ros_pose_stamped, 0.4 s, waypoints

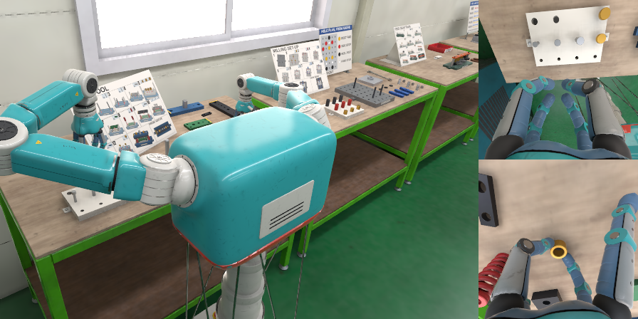R 580 -488 18, -2 0 -100, 85 53 -2, 21, tips 0 -17 124, 92 0 112, 0 17 124, -93 0 112. L 401 292 215, 1 0 -100, 65 -76 0, 19, tips 0 16 123, 16 0 123, 0 -16 123, -16 0 123. Base. Camera -568 603 801, 62 -58 -53, -65 -75 7
right_pose: {position: {x: 0.5796, y: -0.4881, z: 0.0176}, orientation: {x: -0.483, y: -0.876, z: 0.005, w: 0.008}}
right_gripper: {position: 0.0210}
right_thumb: {thumb_x: 0.0000, thumb_y: -0.0170, thumb_z: 0.1238}
right_index: {index_x: 0.0922, index_y: 0.0000, index_z: 0.1121}
right_middle: {middle_x: 0.0000, middle_y: 0.0174, middle_z: 0.1241}
right_ring: {ring_x: -0.0927, ring_y: 0.0000, ring_z: 0.1116}
left_pose: {position: {x: 0.4014, y: 0.2915, z: 0.2149}, orientation: {x: 0.938, y: 0.347, z: 0.005, w: 0.000}}
left_gripper: {position: 0.0186}
left_thumb: {thumb_x: 0.0000, thumb_y: 0.0158, thumb_z: 0.1231}
left_index: {index_x: 0.0161, index_y: 0.0000, index_z: 0.1232}
left_middle: {middle_x: 0.0000, middle_y: -0.0161, middle_z: 0.1233}
left_ring: {ring_x: -0.0157, ring_y: 0.0000, ring_z: 0.1229}
base: {forward: 0.0000, left: 0.0000, turn_left: 0.000}

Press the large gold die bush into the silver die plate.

right_pose: {position: {x: 0.5807, y: -0.4882, z: 0.0227}, orientation: {x: -0.483, y: -0.876, z: 0.005, w: 0.008}}
right_gripper: {position: 0.0029}
right_thumb: {thumb_x: 0.0000, thumb_y: -0.0008, thumb_z: 0.1145}
right_index: {index_x: 0.0872, index_y: 0.0000, index_z: 0.1159}
right_middle: {middle_x: 0.0000, middle_y: -0.0061, middle_z: 0.1098}
right_ring: {ring_x: -0.0873, ring_y: 0.0000, ring_z: 0.1162}
left_pose: {position: {x: 0.4013, y: 0.2915, z: 0.2149}, orientation: {x: 0.938, y: 0.347, z: 0.005, w: 0.000}}
left_gripper: {position: 0.0182}
left_thumb: {thumb_x: 0.0000, thumb_y: 0.0150, thumb_z: 0.1231}
left_index: {index_x: 0.0161, index_y: 0.0000, index_z: 0.1231}
left_ring: {ring_x: -0.0158, ring_y: 0.0000, ring_z: 0.1229}
